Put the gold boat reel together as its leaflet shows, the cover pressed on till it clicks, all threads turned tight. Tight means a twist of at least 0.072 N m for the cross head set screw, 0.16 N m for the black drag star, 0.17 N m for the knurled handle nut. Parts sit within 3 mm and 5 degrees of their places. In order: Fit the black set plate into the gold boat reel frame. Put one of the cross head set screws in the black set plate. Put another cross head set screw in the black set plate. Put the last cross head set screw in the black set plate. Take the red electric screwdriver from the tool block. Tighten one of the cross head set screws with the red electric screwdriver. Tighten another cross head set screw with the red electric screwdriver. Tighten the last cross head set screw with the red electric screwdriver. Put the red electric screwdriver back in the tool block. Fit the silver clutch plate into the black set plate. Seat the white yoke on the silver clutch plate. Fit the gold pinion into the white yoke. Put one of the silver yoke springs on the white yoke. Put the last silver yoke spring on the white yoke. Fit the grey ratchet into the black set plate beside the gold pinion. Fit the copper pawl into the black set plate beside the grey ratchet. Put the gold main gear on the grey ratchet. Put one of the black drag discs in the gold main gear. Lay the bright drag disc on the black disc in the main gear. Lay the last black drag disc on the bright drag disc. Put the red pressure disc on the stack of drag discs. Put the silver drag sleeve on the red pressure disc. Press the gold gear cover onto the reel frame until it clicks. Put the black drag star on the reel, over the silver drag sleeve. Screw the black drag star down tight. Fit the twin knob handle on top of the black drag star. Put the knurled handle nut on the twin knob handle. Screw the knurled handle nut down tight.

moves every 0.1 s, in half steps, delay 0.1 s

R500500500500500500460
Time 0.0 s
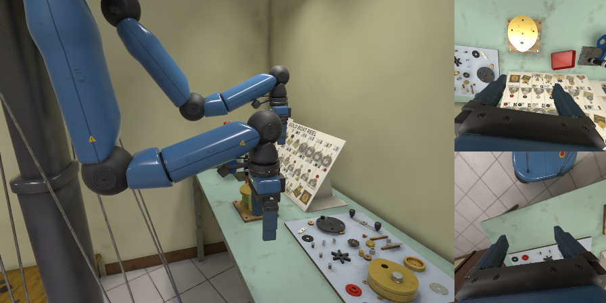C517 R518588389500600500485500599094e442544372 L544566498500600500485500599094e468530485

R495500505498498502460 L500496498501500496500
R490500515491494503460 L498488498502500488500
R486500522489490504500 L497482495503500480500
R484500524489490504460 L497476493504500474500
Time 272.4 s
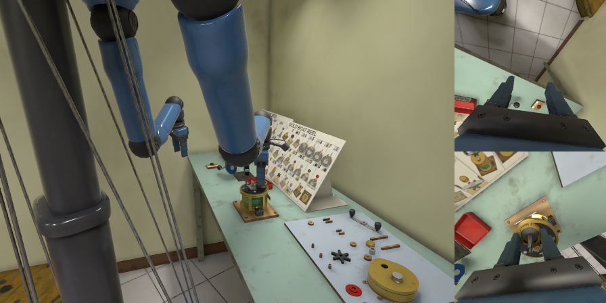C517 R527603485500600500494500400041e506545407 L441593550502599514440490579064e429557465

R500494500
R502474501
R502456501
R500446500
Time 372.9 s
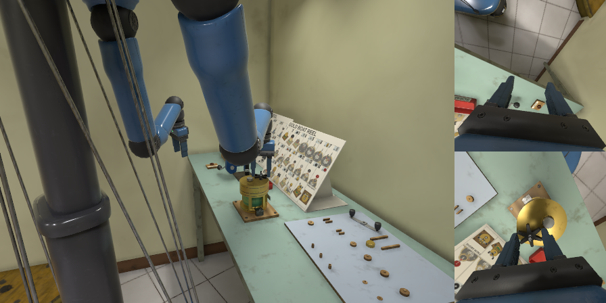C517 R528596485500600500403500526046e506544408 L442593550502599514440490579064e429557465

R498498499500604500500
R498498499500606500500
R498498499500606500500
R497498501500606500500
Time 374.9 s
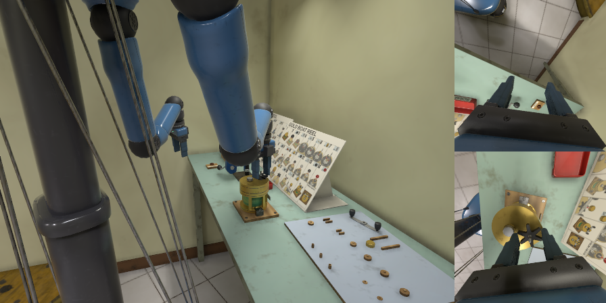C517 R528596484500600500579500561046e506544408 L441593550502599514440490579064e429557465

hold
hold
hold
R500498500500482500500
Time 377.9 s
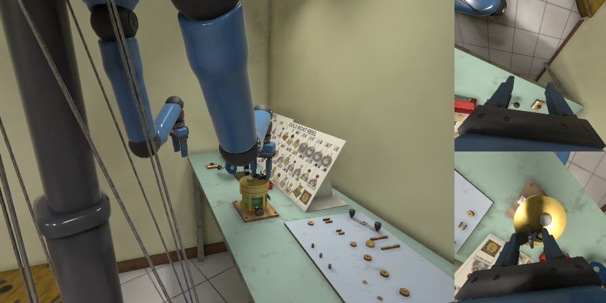C517 R528597485500600500412500547046e506544408 L442593550502599514440490579064e429557465

R498498499500560500500
R497498501500558500500
R497498501500558500500
R497498501500560500500
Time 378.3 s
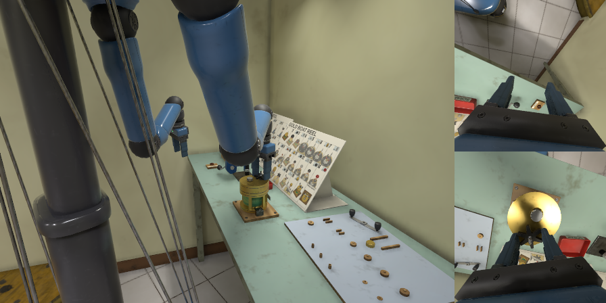C517 R528597485500600500442500581046e506544408 L442593550502599514440490579064e429557465

R497498501500558500500
R497498501500546500500
R497498501500530500500
R497498501500520500500
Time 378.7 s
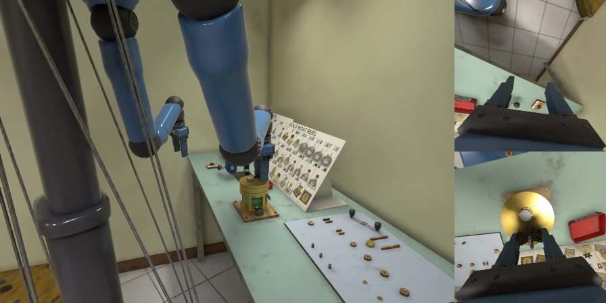C517 R528597485500600500475500597046e506544408 L442593550502599514440490579064e429557465

R497498501500518500500
R497498501500520500500
R497498501500520500500
R497498501500532500500
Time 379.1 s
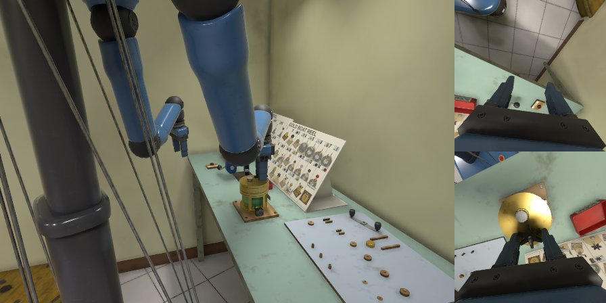C517 R528597485500600500490500600046e506544408 L442593550502599514440490579064e429557465

R497498501500550500500
R497498501500558500500
R497498501500558500500
R497498501500558500500
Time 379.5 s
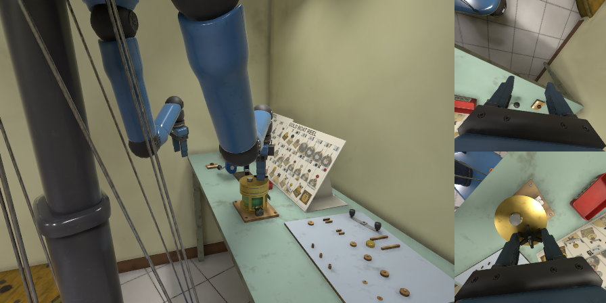C517 R528597484500600500525500597046e506544408 L442593550502599514440490579064e429557465

R497498501500558500500
R496498502500540500500
hold
hold
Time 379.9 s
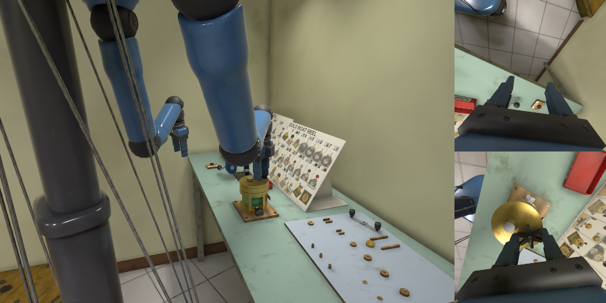C517 R528597484500600500559500580046e506544408 L442593550502599514440490579064e429557465

R499498502500504500500
R499498502500508500500
hold
hold
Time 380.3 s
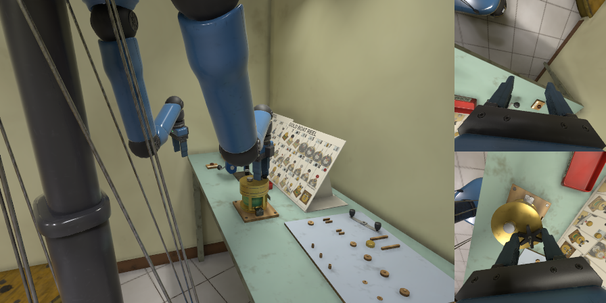C517 R528597484500600500562500578046e506545408 L441593550502599514440490579064e429557465

R498498503500502500512
hold
hold
hold
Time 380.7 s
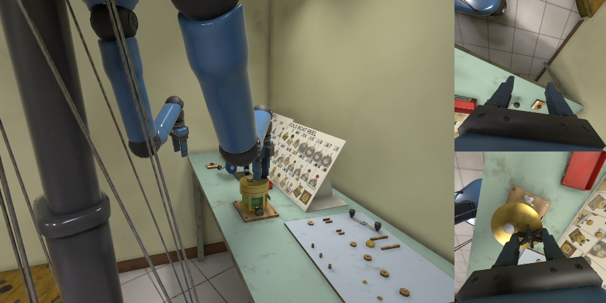C517 R528597484500600500563500578046e506544408 L442593550502599515440490579064e429557465

hold
hold
R501496498
R499478497
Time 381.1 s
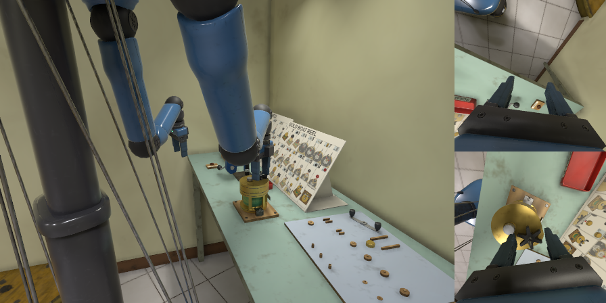C517 R528597485500600500563500577058e506544408 L441593550502599514440490579064e429557465

R499462497
R501456498
R505460499500500500480
R520472493500502500500
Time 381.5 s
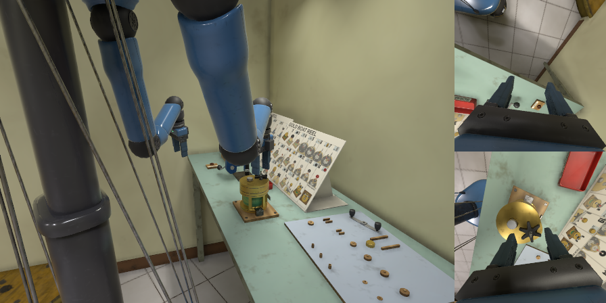C517 R528590485500600500563500577058e506544408 L441593550502599514440490579064e429557465

R536484486499504502500
R552490479499508502500
R564492475500510500500
R578492469500510500500
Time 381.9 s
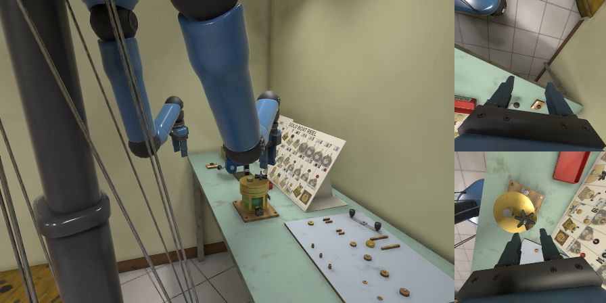C517 R535586482500600500566500575038e510544408 L441593550502599514440490579064e429557465

R588492464500512500500
R594490462500512500500
R594490462499512497500
R594490462499512497500
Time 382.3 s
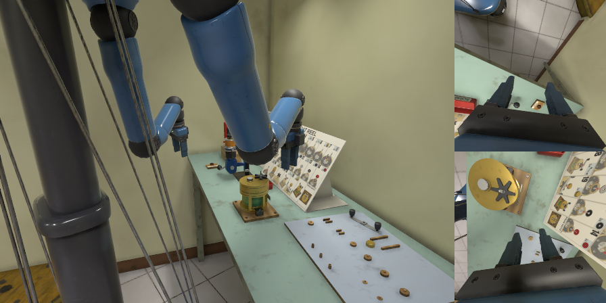C517 R554584474499600500572500569038e518543406 L441593550502599514440490579064e429557465

R594490462500514500500
R596490463500514500500
R594490462500512500500
R594490462500512500500
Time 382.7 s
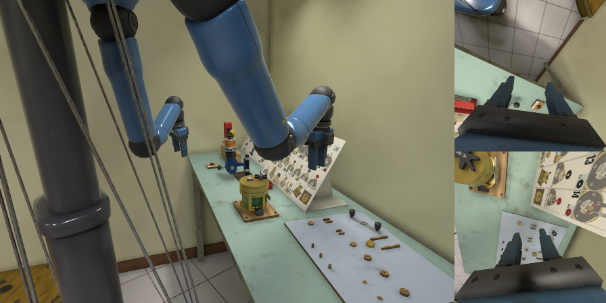C517 R576582466500600500579500561038e528540404 L441593550502599514440490579064e429557465

R594490462499512497500
R587490466499512497500
R579490468500510500500
R567492472500508500500
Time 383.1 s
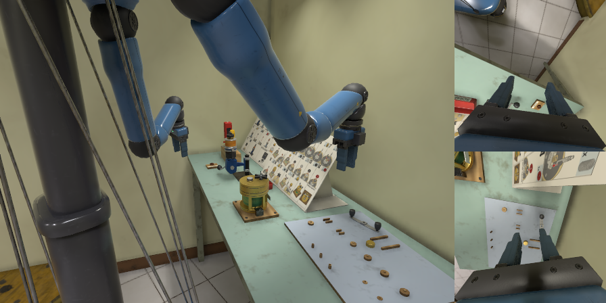C517 R598580457500600500585500553038e542532403 L441593550502599514440490579064e429557465

R554494479501508498500
R541494485501506498500
R529494489500504500500
R515496495
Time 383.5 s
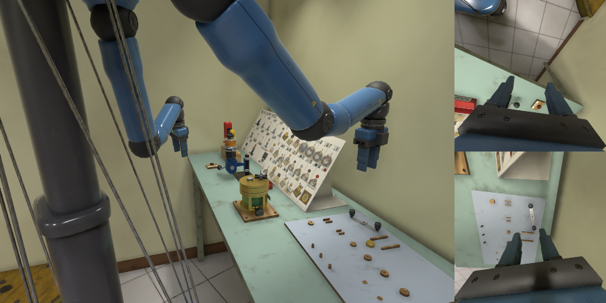C517 R610578452500600500588500548038e548527403 L441593550502599514440490579064e429557465

hold
R498500499
hold
hold
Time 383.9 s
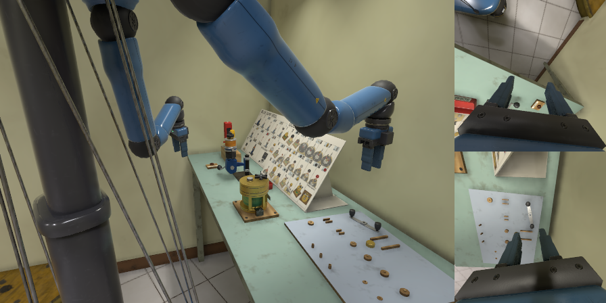C517 R611578452499600500588500548038e548526403 L441593550502599514440490579064e429557465

R500508500e500510500 L500508500e500508500
R500522500e500524500 L500522500e500524500
R500536500e500538500 L500536500e500536500
R500546500e498542499 L500546500e499542497
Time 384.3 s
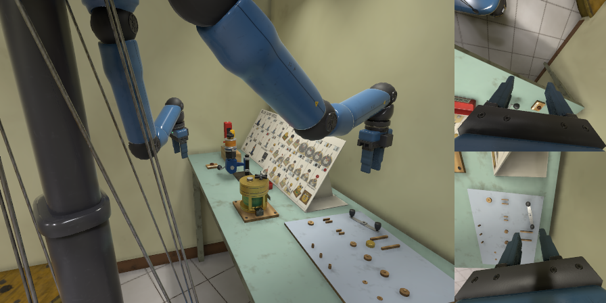C517 R611581452500600500588500548038e548529403 L441595550502599514440490579064e429559465

R500552500e498542499 L500552500e499542497
R500546500e500540500 L500546500e499540497
R500540500e500540500 L498540499e500540500
R500538500e500542500 L498538499e500540500
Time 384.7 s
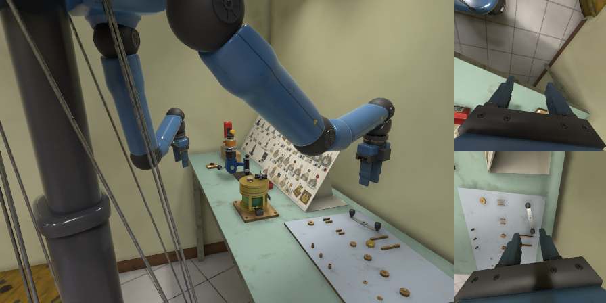C517 R611593452500600500588500548038e548540403 L441607550502599514440490579064e429570465

R500538500e500542500 L500540500e500542500
R500538500e500542500 L500540500e500542500
R500534500e500542500 L500534500e501542503
R500522500e500534500 L500520500e501534503
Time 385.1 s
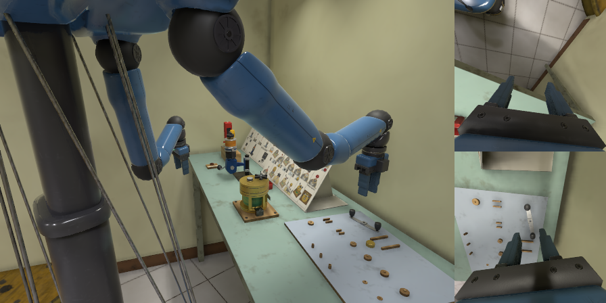C517 R611601452500600500588500548038e548547403 L441615550502599514440490579064e429578465

hold
hold
hold
hold
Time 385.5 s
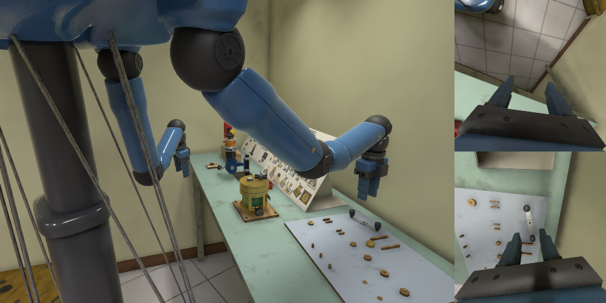C517 R611603452500600500588500548038e548552403 L441618550502599515440490579064e429582465

hold
R500516500
R499530497
R499540497
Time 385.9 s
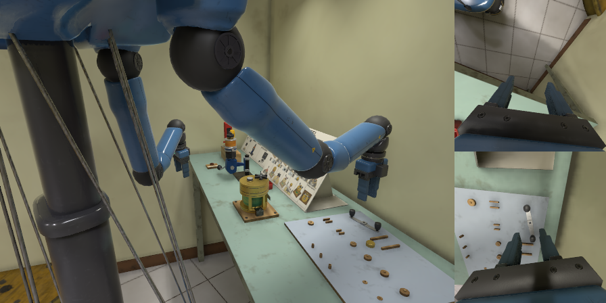C517 R611605452500600500588500548038e548552403 L441618550502599514440490579064e429582465

R499546497499502497500
R499544497
R498538499500500500500
R500530500
